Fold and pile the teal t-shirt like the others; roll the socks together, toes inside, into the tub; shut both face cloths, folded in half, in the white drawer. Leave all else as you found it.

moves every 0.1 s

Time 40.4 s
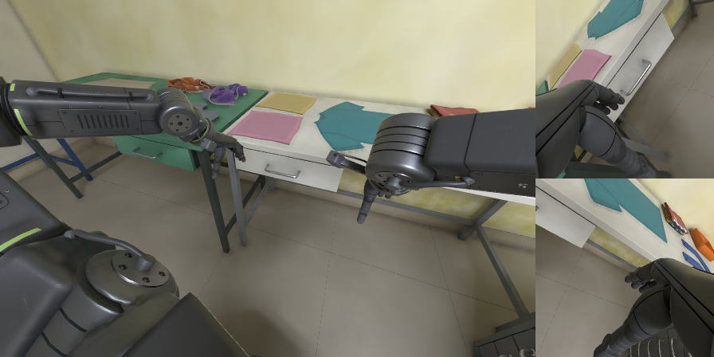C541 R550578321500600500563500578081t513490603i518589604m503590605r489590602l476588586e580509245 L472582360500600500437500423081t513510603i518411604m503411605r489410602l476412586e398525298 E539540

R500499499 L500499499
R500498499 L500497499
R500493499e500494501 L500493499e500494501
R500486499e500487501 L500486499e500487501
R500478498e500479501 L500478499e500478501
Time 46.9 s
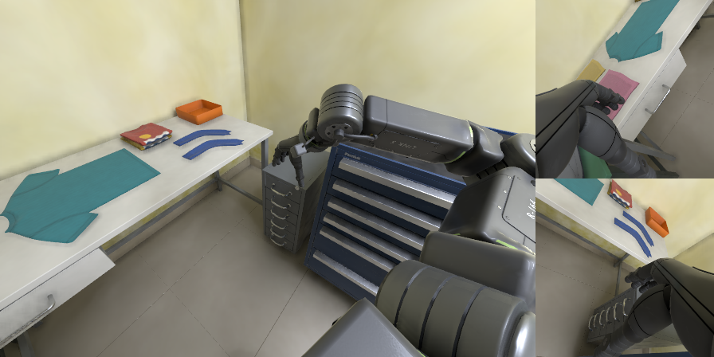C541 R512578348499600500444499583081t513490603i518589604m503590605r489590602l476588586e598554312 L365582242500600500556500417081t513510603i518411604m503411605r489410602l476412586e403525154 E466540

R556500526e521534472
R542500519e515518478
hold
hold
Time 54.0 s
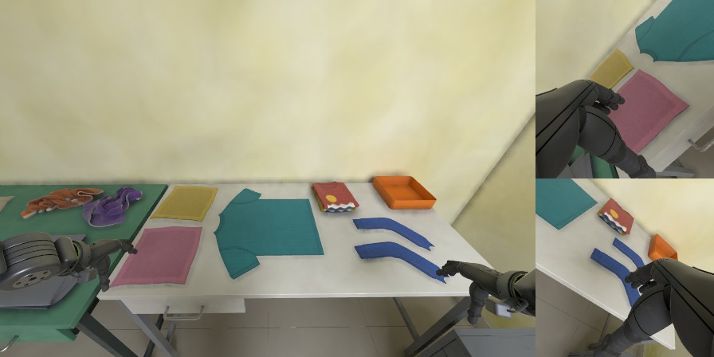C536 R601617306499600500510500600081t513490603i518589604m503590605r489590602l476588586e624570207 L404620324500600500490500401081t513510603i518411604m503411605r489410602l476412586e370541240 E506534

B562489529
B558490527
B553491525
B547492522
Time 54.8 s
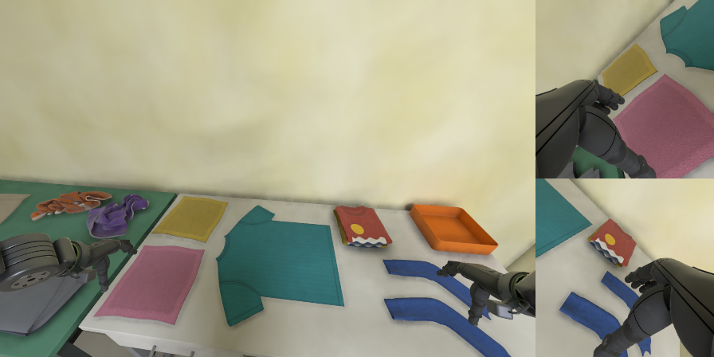C536 R601617305500600500510500600081t513490603i518589604m503590605r489590602l476588586e624571209 L404620323500600500490500401081t513510603i518411604m503411605r489410602l476412586e371541240 E506534

B508498504
hold
hold
hold
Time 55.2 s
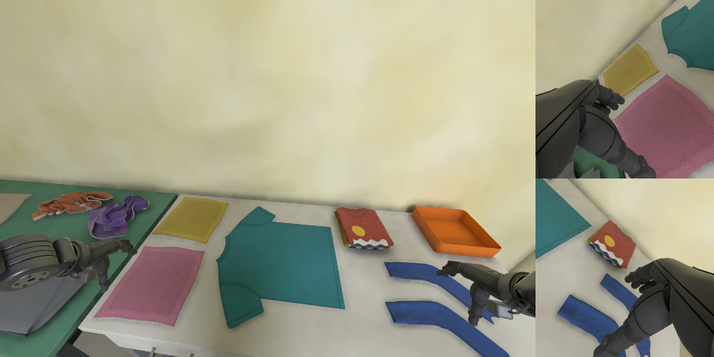C536 R601616306500600500510500600081t513490603i518589604m503590605r489590602l476588586e625571212 L404620324500600500490500401081t513510603i518411604m503411605r489410602l476412586e371541242 E506534

hold
hold
hold
hold
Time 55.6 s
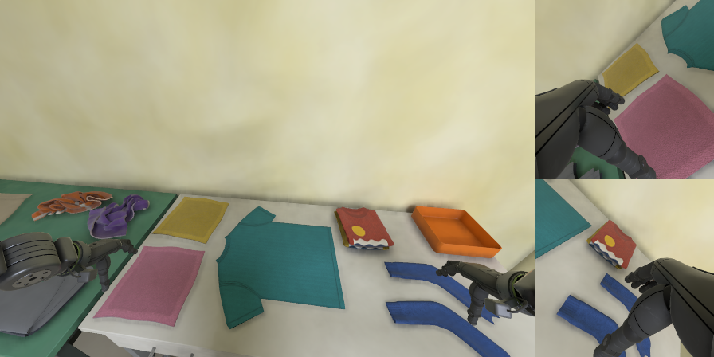C536 R601617306500600500510500600081t513490603i518589604m503590605r489590602l476588586e625570211 L404621324500600500490500401081t513510603i518411604m503411605r489410602l476412586e371541242 E506534

hold
E499505
E493524
E485551
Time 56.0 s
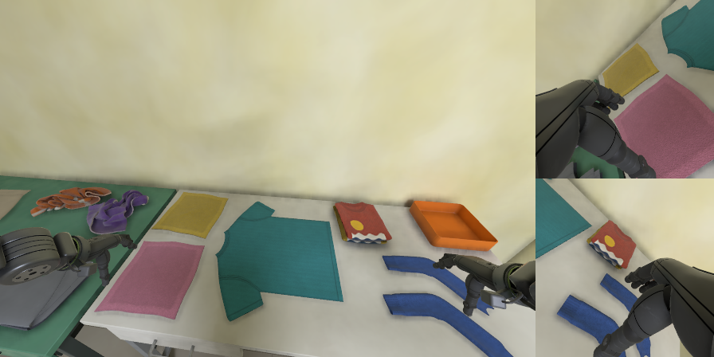C538 R600616308500600500509500600081t513490603i518589604m503590605r489590602l476588586e625569213 L403620323500600500491500400081t513510603i518411604m503411605r489410602l476412586e371540241 E505537

E479573
E479575
E484555
hold
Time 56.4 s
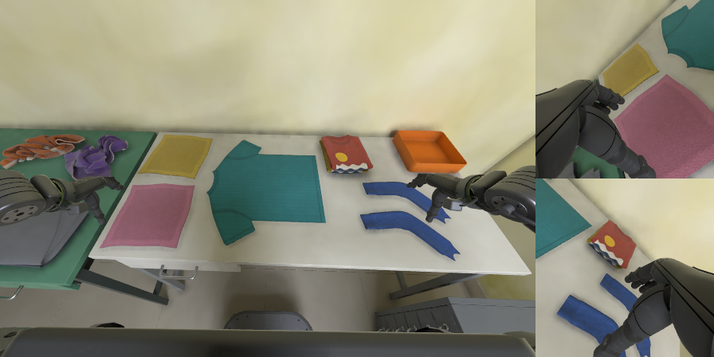C554 R594610318500600500501500600081t513490603i518589604m503590605r489590602l476588586e626564226 L396614318500600500499500400081t513510603i518411604m503411605r489410602l476412586e370535233 E500553

hold
hold
hold
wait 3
R498499499500501502500
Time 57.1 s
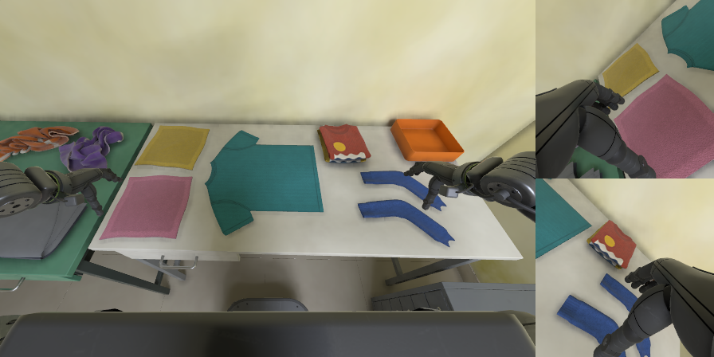C556 R593610319500600500500500600081t513490603i518589604m503590605r489590602l476588586e626564227 L395614317500600500500500400081t513510603i518411604m503411605r489410602l476412586e370534233 E500554

R493499499500502506500
R485498500499505512500
R476497500498508521500
R467494501496512530500e501492508
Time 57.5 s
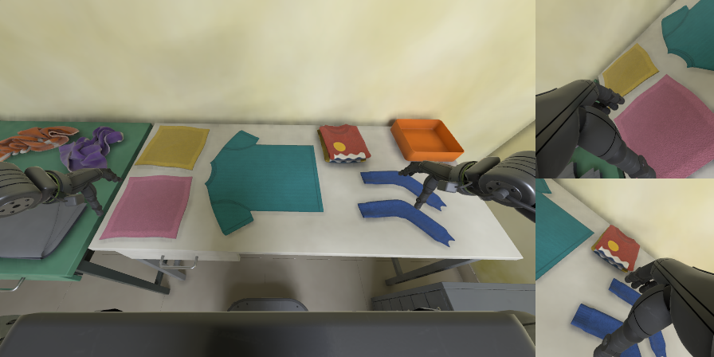C556 R587609319484599499506502600081t513490603i518589604m503590605r489590602l476588586e626563228 L395614318500600500500500400081t513510603i518411604m503411605r489410602l476412586e370534233 E500554

R458490502493517539500e502489509
R451485503489522547500e503486511
R446478505484527555500
R444471508478532562500
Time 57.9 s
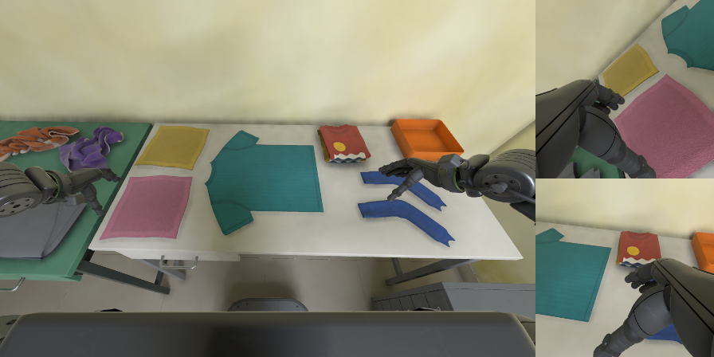C556 R570604320436577498525523594081t513490603i518589604m503590605r489590602l476588586e627559231 L395614317500600500500500400081t513510603i518411604m503411605r489410602l476412586e370534233 E500554

R446463512472537568500
R451458518464541574500
R459456525457545578500
R469459533450547580500
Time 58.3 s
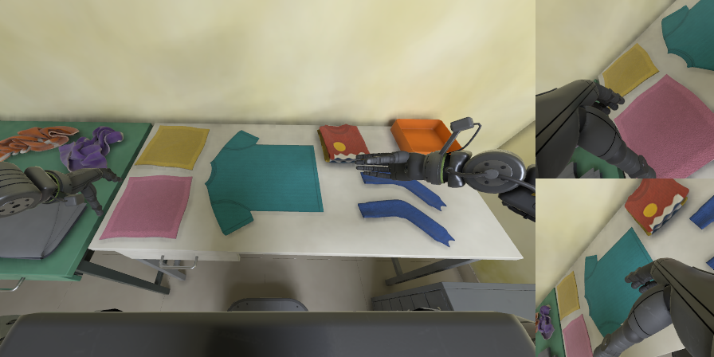C556 R554590326403518516524570567081t513490603i518589604m503590605r489590602l476588586e627556238 L395614317500600500500500400081t513510603i518411604m503411605r489410602l476412586e370534233 E500554

R480467540445547581500
R489478544441547581500
R496492546439547580500
R500507544437547580500e492502539
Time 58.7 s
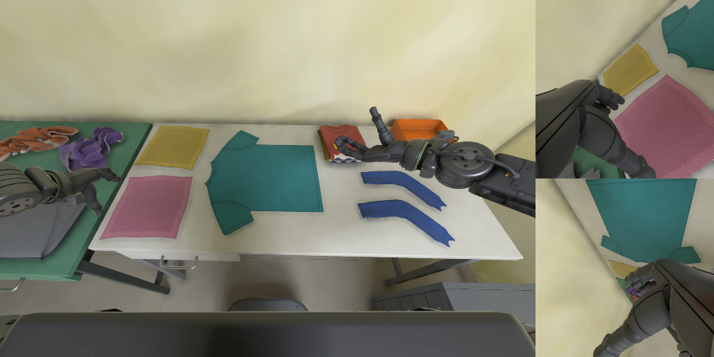C556 R550579344446466577454588506081t513490603i518589604m503590605r489590602l476588586e626553249 L395614317500600500500500400081t513510603i518411604m503411605r489410602l476412586e371534232 E500554

R502523538436547579500
R502536530437548579500
R500547520439549577500
R497556510441550573500e486512537
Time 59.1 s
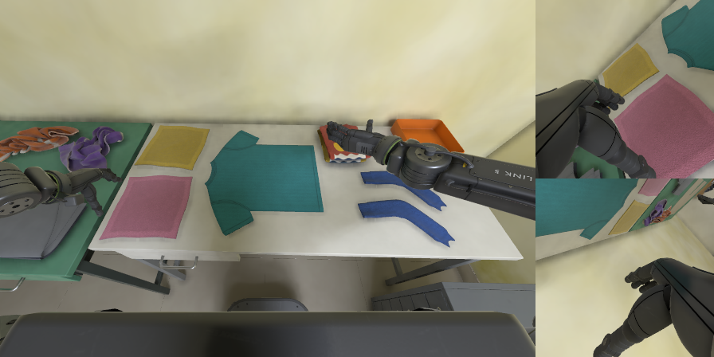C556 R553592355510515598402520507081t513490603i518589604m503590605r489590602l476588586e623556261 L395614317500600500500500400081t513510603i518411604m503411605r489410602l476412586e371534232 E500554

R493560500445551568500e484514536
R490560491449551561500e483514534
R487557484454551554500e482517531
R486553478459549546500e482516528
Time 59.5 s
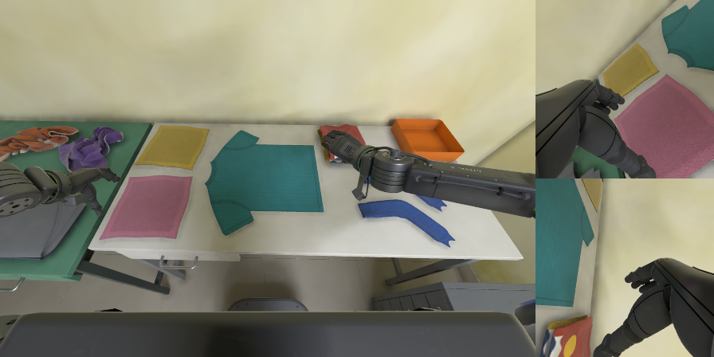C556 R550614352524578558426475563081t513490603i518589604m503590605r489590602l476588586e618561272 L395613317500600500500500400081t513510603i518411604m503411605r489410602l476412586e371534232 E500554

R485547475464547539500e482516525
R486541473469544531500e483515522
R487534474474540525500e484514519
R489528476478535519500e486513516
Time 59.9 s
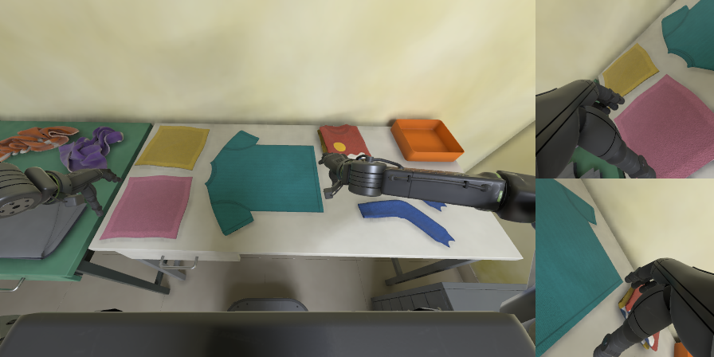C556 R545629342510598518475485596081t513490603i518589604m503590605r489590602l476588586e613566280 L395614317500600500500500400081t513510603i518411604m503411605r489410602l476412586e371534232 E500554

R491522479483529514500e488511513
R493517482487522510500e491509509
R496511487491516506500
R497506492
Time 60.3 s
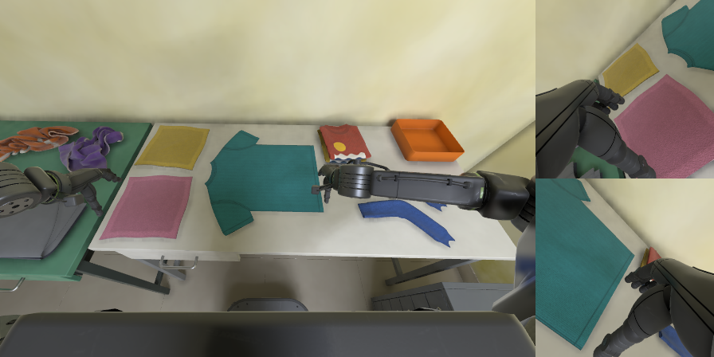C556 R542634336501600501501499600081t513490603i518589604m503590605r489590602l476588586e610569283 L395614317500600500500500400081t513510603i518411604m503411605r489410602l476412586e371534232 E500554

R499502496497504502500
R500500498
hold
R501499499500500500500
hold
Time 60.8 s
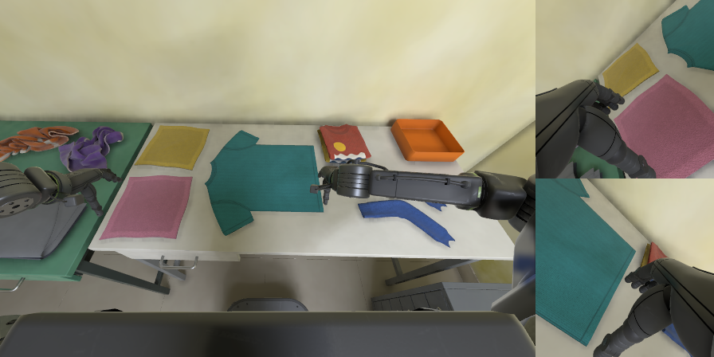C556 R542635336500600500503500600081t513490603i518589604m503590605r489590602l476588586e609570283 L395614317500600500500500400081t513510603i518411604m503411605r489410602l476412586e371534232 E500554

R500500499t500502501i500498501m500498500r500498500l500499501 L503500499t500498501i500502501m500502500r500502500l500501501
R500504499t500507501i500493501m500492500r500492500l500495503 L518506498t500493501i500507501m500508500r500508500l500505503
R501508499t500511501i500488501m500488500r500488500l500491504 L538513498t500489501i500512501m500512500r500512500l500509504
R501511499t500512500i500488500m500488500r500488500l501491504 L554519497500501500500t500488500i500512500m500512500r500512500l501509504
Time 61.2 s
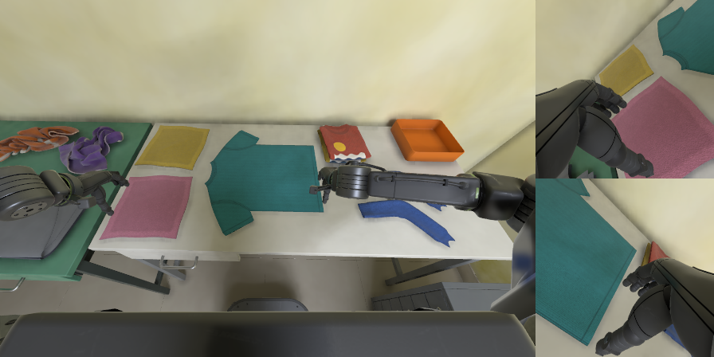C556 R542636336500600500503500600070t513498605i518579606m503581605r490581602l476581589e609570284 L402616317500600500500500400070t513502605i518421606m503420605r489419602l476419589e370537234 E500554

R501512499t500512500i500489500m500488500r500488500l501492503 L561520498t500488500i500511500m500512500r500512500l501508503
R501513499t500512500i500489500m500488500r500488500l500492502 L562521497t500488500i500511500m500512500r500512500l500508502
R500513499t500504500i500497500m500495500r500494500l500493501 L562521497t500490500i500505500m500503500r500507500l500507501
R500513499t500512500i500495500m500498500r500495500l500493501 L562521496t500498500i500501500m500501500r500501500l500503501
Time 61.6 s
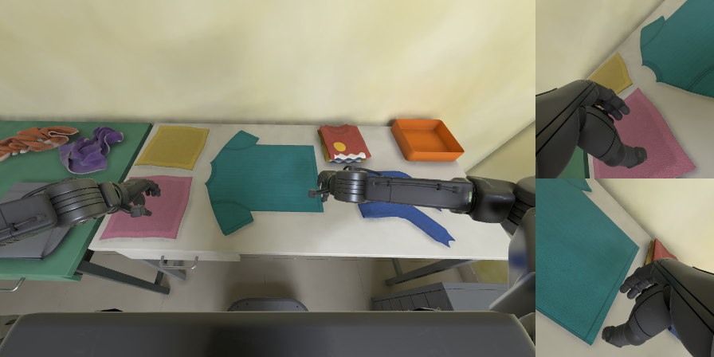C556 R542640336500600500503500600048t513509604i518570605m503569605r490569602l477572592e608572283 L422624316500600500499500400046t513489604i518431605m503430605r490431602l477428592e369554242 E500554

R500513499t500501500i500498500m500498500r500499500l500498500 L563521497501501500500t500499500i500501500m500501500r500502500l500504500
R501513499t500504500i500495500m500495500r500496500l500496500 L563522497t501486498i500509499m500506499l500503500
R501513499t500507499i500495500m500497500 L563522497t500499500i500501500m500502500r500502500l500501500
R501513499t501523495i500488498m500494499 L560521496t500495500i500503500m500502500r500501500l500501500
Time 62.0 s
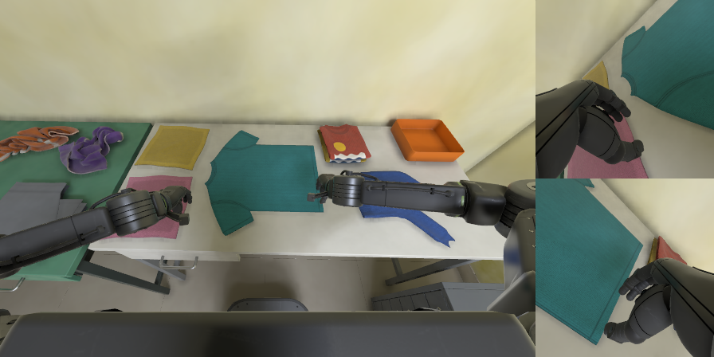C556 R542645336500600500503500600037t513516604i518564605m503566605r490566602l477567592e607574283 L442631315500600500498500400037t513483604i518435605m503433605r490432602l477430592e374577253 E500554

R500512499t500501500i500498500m500499500 L558520496500501500500t499506500i500497500e534550537
R500511499t500494501i500502500m500499500e496503503 L554518497500501499500t500504500l500501500e530517553
R500509499 L550516497e527484571
R500509499 L544514498e529461581
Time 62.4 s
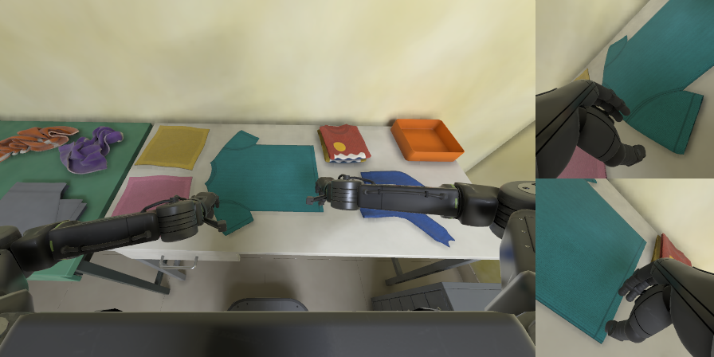C556 R542648336500600500503500600035t513516604i518563605m503564605r490565602l477567592e606576284 L458637315501600500498500400042t513487604i518433605m503433605r490433602l477431592e385587269 E500554

R501509500 L530519498e529462568
R501510499 L516529498e523480542
R500511498 L505538498499500501500e515501517
R499512498 L500543498e511514504
